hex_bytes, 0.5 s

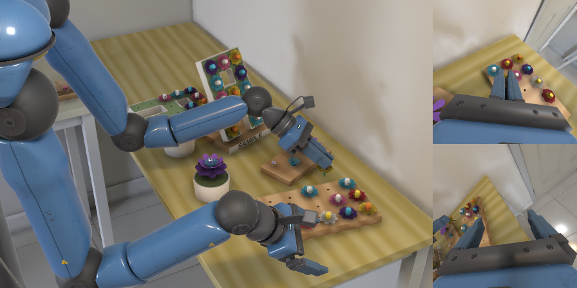R 178 793 825, 69 65 30, 5 38 -92, 94. L 252 815 1141, 75 59 -30, -37 0 -93, 9. Base. Camera 922, -1 55 83, 100 2 0

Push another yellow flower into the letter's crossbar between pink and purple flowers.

80080080080080080000068F73B2908BC7FF782E7D800800800
